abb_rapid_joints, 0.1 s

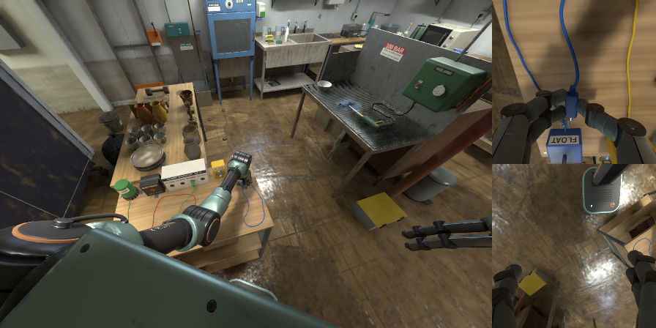R joints 13 120 139 -60 77 132, 314 -327 488, 0 0 -100, 0 100 0, 126, tips 0 -75 146, 12 74 147, -12 74 147. L joints 27 -6 59 -9 -79 -58, 588 199 65, 13 6 -99, -47 88 0, 9, tips 0 10 143, 12 -16 146, -12 -16 146. Torso joints 927. Base. Camera 127 22 824, 61 20 -77, 31 -95 0
T_ROB_R: MoveAbsJ [13.0,119.9,139.1,-60.0,77.3,132.2], vmax, fine, tool0;
T_ROB_R: g_MoveTo 126.1;
T_ROB_R: Set_thumb [0.0,-74.9,145.6];
T_ROB_R: Set_index [11.5,73.6,146.7];
T_ROB_R: Set_middle [-11.5,73.6,146.7];
T_ROB_L: MoveAbsJ [27.4,-5.9,59.1,-9.2,-79.4,-58.3], vmax, fine, tool0;
T_ROB_L: g_MoveTo 8.6;
T_ROB_L: Set_thumb [0.0,10.1,143.4];
T_ROB_L: Set_index [11.5,-15.6,146.2];
T_ROB_L: Set_middle [-11.5,-15.7,146.1];
Set_torso [927.0];
Set_base [0.0,0.0,0.0];

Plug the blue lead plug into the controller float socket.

T_ROB_R: MoveAbsJ [12.7,120.8,139.1,-59.6,76.5,131.9], vmax, fine, tool0;
T_ROB_L: MoveAbsJ [23.0,-2.0,70.6,-5.5,-86.8,-60.1], vmax, fine, tool0;
T_ROB_L: g_MoveTo 0.0;
T_ROB_L: Set_thumb [0.0,-27.1,115.1];
T_ROB_L: Set_index [11.5,19.6,126.1];
T_ROB_L: Set_middle [-11.5,19.4,126.1];
Set_base [0.1,0.1,0.0];
